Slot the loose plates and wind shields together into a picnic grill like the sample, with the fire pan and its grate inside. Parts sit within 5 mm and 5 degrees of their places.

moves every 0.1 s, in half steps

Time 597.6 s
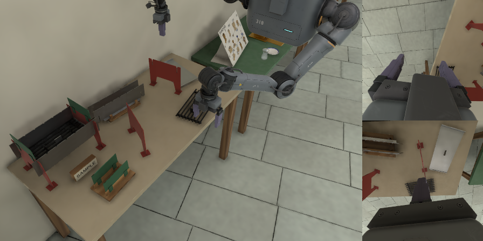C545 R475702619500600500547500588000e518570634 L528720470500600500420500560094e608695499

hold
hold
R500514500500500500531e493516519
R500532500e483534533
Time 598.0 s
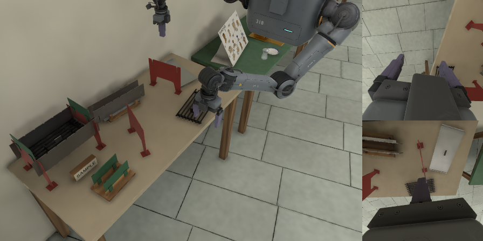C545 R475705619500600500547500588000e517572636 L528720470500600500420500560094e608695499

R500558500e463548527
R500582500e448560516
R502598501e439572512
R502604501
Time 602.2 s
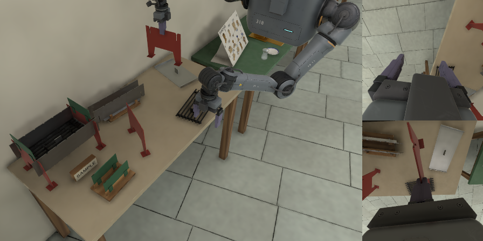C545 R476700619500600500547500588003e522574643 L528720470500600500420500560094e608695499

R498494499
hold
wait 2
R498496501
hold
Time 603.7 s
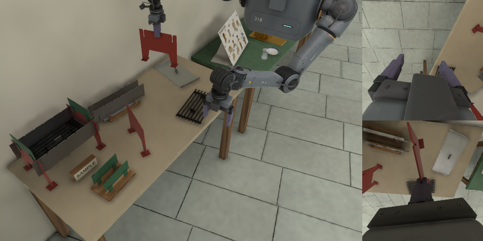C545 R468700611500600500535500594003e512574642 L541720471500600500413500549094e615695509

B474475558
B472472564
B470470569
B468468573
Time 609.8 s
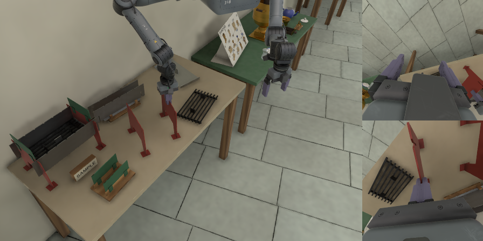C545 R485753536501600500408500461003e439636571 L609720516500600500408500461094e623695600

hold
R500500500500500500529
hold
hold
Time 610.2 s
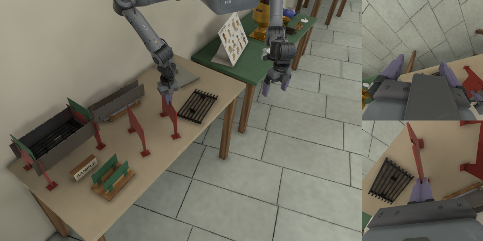C545 R485753536500600500408500461012e439636571 L609720516500600500408500461094e623695600

hold
hold
hold
hold
R500498500
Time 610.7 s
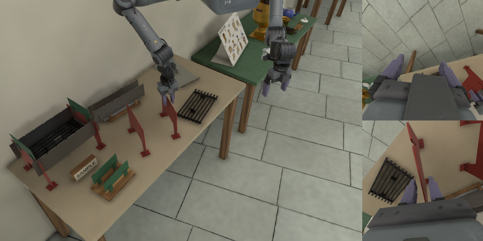C545 R485753536500600500408500461032e439636571 L609720516500600500408500461094e623695600

hold
hold
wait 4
R501500502
hold
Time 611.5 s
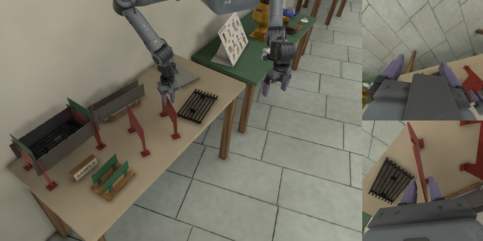C545 R485753536501600500408500461032e439636571 L609720516500600500408500461094e623695600

R500500500
hold
R500498500
R500488500
R500476500
R498460499
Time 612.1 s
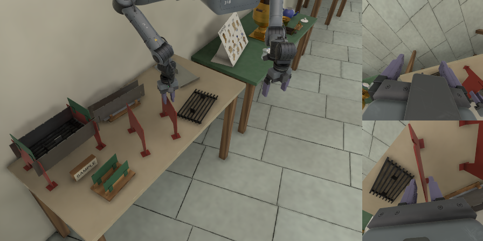C545 R485750536501600500408500461032e439633571 L609720516500600500408500461094e623695600

R495448496
R480440484500498500500
R461440470
R442462457502496501500
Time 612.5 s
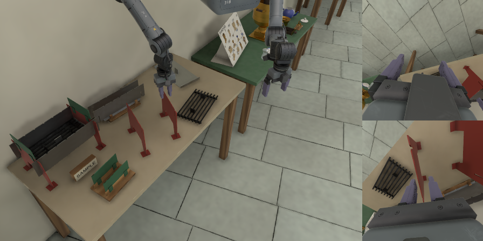C545 R480738533500600500408500460032e440619572 L609720516500600500408500461094e623695600

R428492447502494501500
R424510444500496500500
R423514443500496500500
R423516443500494500500
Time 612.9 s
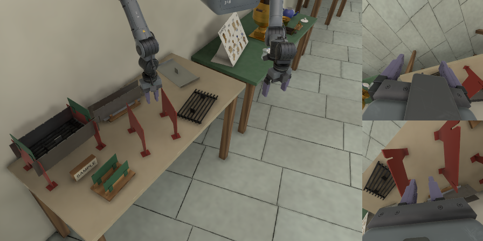C545 R466738522500600500409500458032e440620571 L609720516500600500408500461094e623695600

R423516443500494500500
R430514447499496502500
R438514454499496502500
R455510467
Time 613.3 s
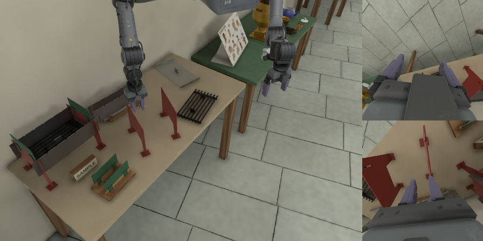C545 R448741509500600501411501454032e439632570 L609720516500600500408500461094e623695600

R472506482
R488502490
hold
hold
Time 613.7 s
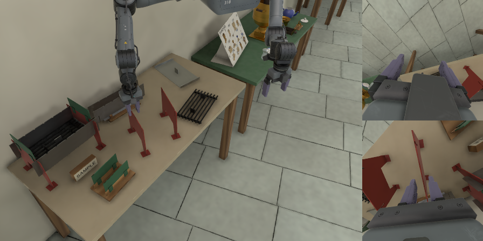C545 R444742506500600501412500453032e439637570 L609720516500600500408500461094e623695600

R499500502500498500500
hold
R500500500
R501502498
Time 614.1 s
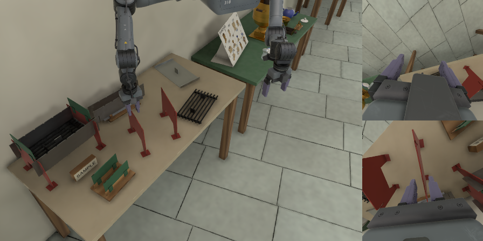C545 R444742506500600501412500452032e439636570 L609720516500600500408500461094e623695600

R500510500
R499522502
R499538502
R500546500
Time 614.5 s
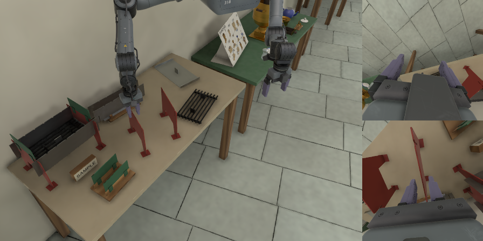C545 R444747506500600501412501452032e440641570 L609720516500600500408500461094e623695600

R500538500
R500522500499500502468
R500512500
R500506500
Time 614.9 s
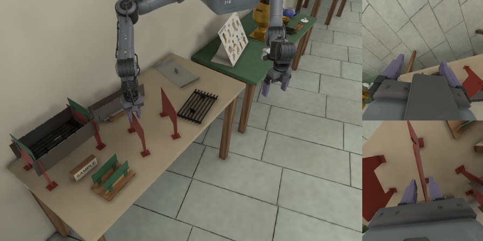C545 R444753506500600500412500452032e441647570 L609720516500600500408500461094e623695600

hold
hold
hold
hold
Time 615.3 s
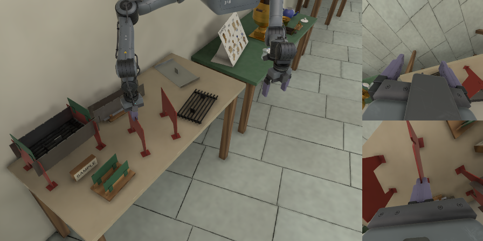C545 R444753506500600501412500453003e441647570 L609720516500600500408500461094e623695600

R500500500
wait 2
R500490500
R500480500
R499470498
R497468495
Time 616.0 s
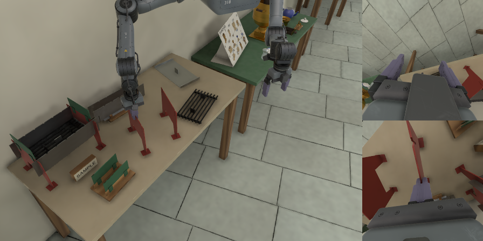C545 R445751507500600501412500452003e440644570 L609720517500600500408500461094e623695600

R497474495
hold
R501492498
hold
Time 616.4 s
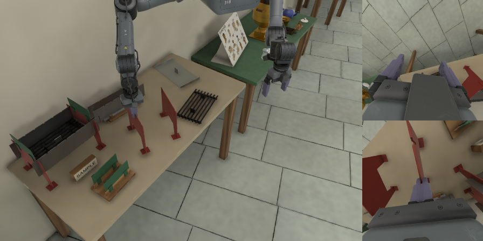C545 R444748507500600501412500452003e440642570 L609720516500600500408500461094e623695600

B501500500
B508496501
B518489502
B524485502
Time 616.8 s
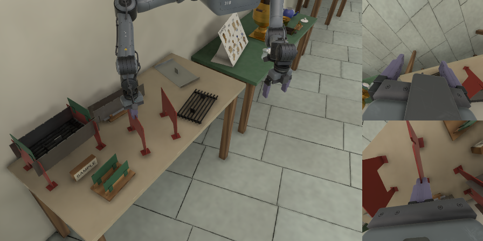C545 R445749503500600501412500452003e440642565 L609720513500600500408500460094e623695596

R497490489498500499500 B520488502
hold
hold
hold
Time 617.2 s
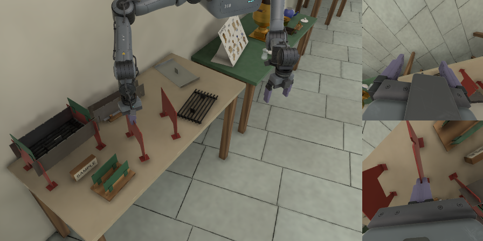C545 R444748496500600500412500452003e439642559 L609720507500600500408500460094e622695590

hold
hold
hold
hold
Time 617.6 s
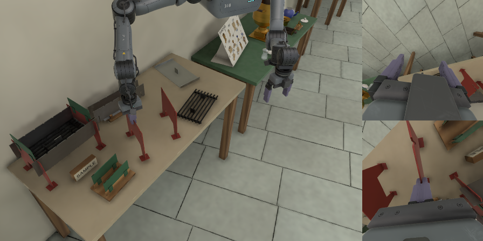C545 R444748496500600500412500452003e439642559 L609720507500600500408500460094e622695591

hold
hold
R489494503
R477494508500502500500
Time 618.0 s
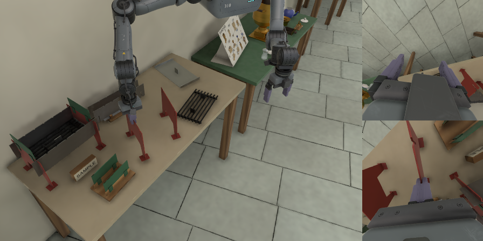C545 R444748496500600500412500452003e439641559 L609720507500600500408500460094e622695590

R454492516500504500500
R438492522500506500500
R421492530501508502500
R416492533501510502500
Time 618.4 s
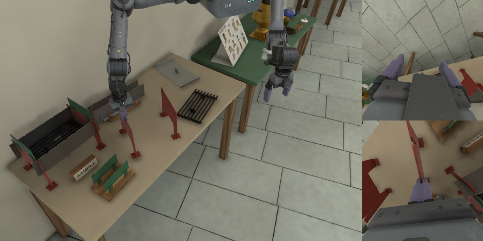C545 R431748501501600500410501456003e438632559 L609720507500600500408500460094e622695590

R419492531501508502500
R430494526499506502500
R456502517500504500500
R479508509
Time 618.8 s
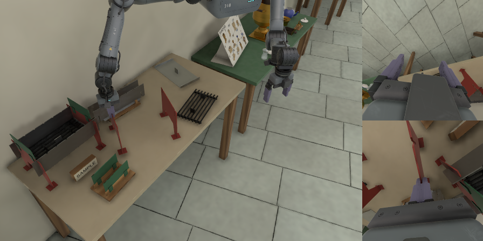C545 R416748507500600500408500460003e438628560 L609720507500600500408500460094e622695591

R494506500
R497498497
hold
hold
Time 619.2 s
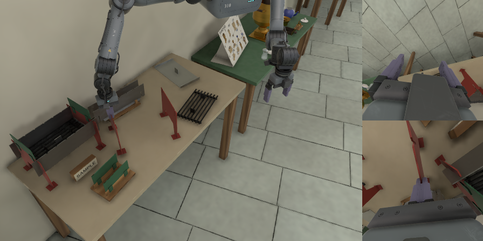C545 R416750507500600500408501461003e438630560 L609720507500600500408500460094e622695590

hold
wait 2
R497492495
hold
R499494498
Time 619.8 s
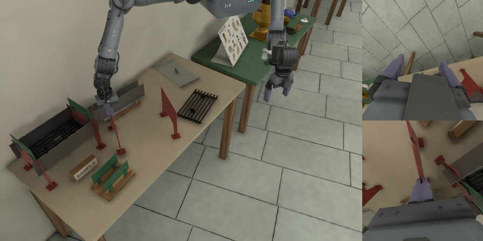C545 R415750507500600500408501461003e438630560 L609720507500600500408500460094e622695590

hold
hold
R499500498499502502500
R498506499
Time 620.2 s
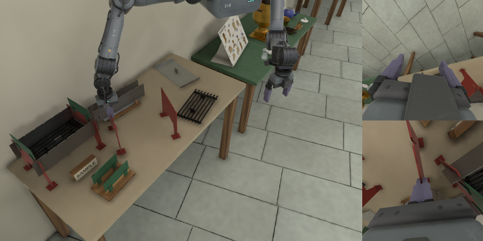C545 R415750507500600500408500461003e438630560 L609720507500600500408500460094e622695590

R500510500
R498508499
R499506498
R497502497
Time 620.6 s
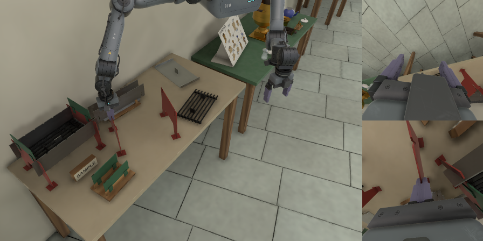C545 R416753507500600500408500461003e438634560 L609720507500600500408500460094e622695590

R499498498
hold
R501498498500500500500
hold
R500498500
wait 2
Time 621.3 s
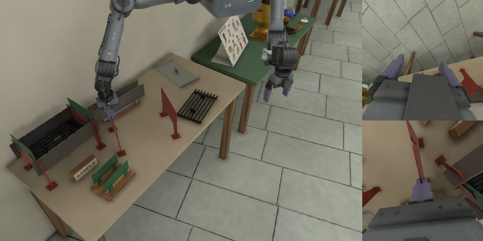C545 R416753507500600500408500461003e438634560 L609720507500600500408500460094e622695590

R500500500500500500529
hold
hold
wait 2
R500498500
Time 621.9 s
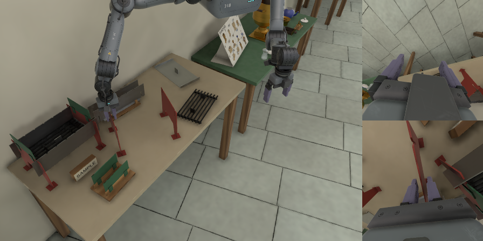C545 R416753507500600500408500461032e438634560 L609720507500600500408500460094e622695591

hold
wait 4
R499502502
hold
hold
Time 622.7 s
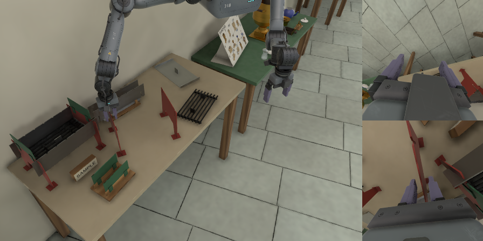C545 R415753507500600500408500461032e438634560 L609720507500600500408500460094e622695590

hold
R500486500
R500470500
R498448499
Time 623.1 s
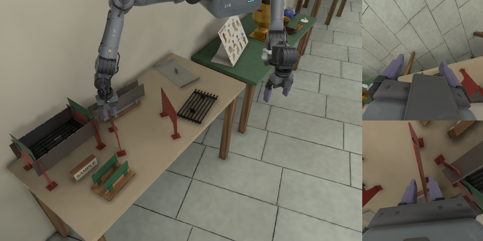C545 R416750508500600500408500461032e438630560 L609720507500600500408500460094e622695591

R501432504500504500500
R499418518500512500500
R498420537500520500500
R498452553501528498500
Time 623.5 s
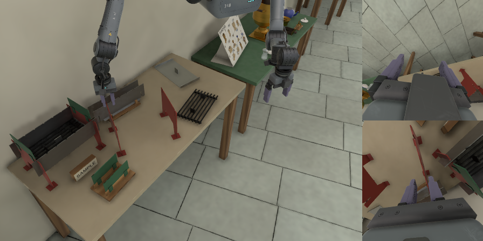C545 R415732513499600500404499472032e440611562 L609720507500600500408500460094e622695590

R499490564501534498500
R500516568500536500500
R498526566500538500500
R499532564501538498500
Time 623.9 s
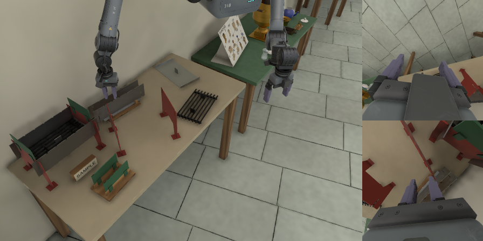C545 R415736528500600500400500500032e439605569 L609720507500600500408500460094e622695591

R499532564500536500500
R498532566500536500500
R496532565500536500500
R496532565500536500500
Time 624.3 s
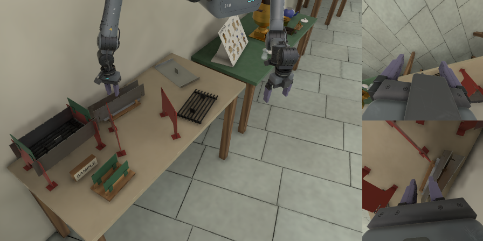C545 R414743542500600500404500528032e438606572 L609720507500600500408500460094e622695590

R498532566500536500500
R501532565500536500500
R499532564500536500500
R498532566500536500500
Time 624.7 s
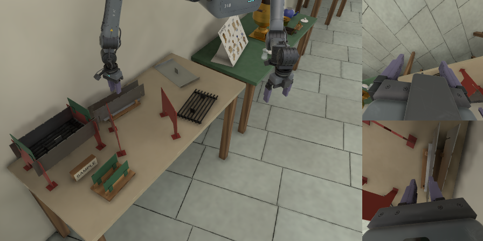C545 R414750557500600500416500554032e436609575 L609720507500600500408500460094e622695590

R497534563500534500500
R498548553500530500500
R499562541500524500500
R501554525500514500500
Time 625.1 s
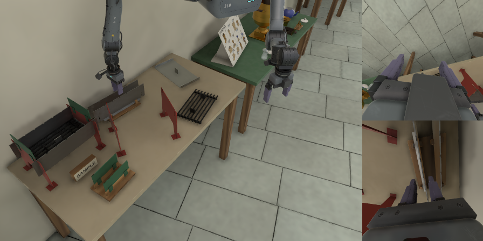C545 R414760567500600500428500570032e434617574 L609720507500600500408500460094e622695591

R500536508
R498518499
hold
hold
hold
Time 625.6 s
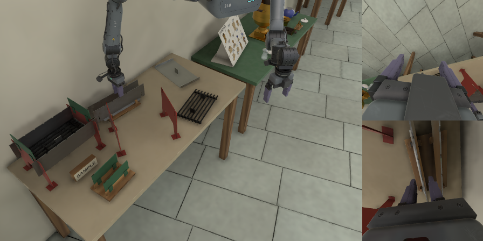C545 R414765568500600500429500571032e434622572 L609720507500600500408500460094e622695590

R500508500
R500520500
R500536500501500502500
R500546500
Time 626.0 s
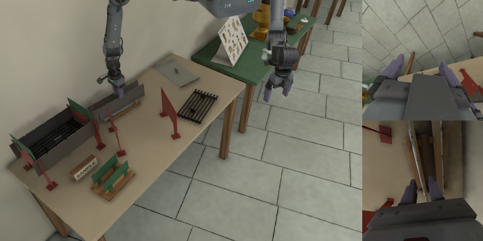C545 R413769568500600500429500571032e434626571 L609720507500600500408500460094e622695590

R500538500
R500522500500498500468
R498510501
R500506500
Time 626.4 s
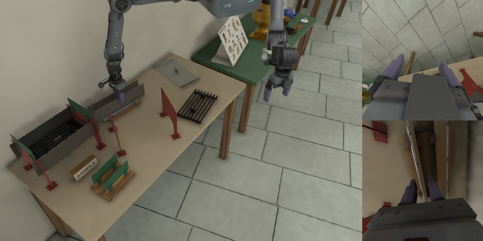C545 R413775568499600501429499570032e434632569 L609720507500600500408500460094e622695590

R500504500
hold
hold
hold
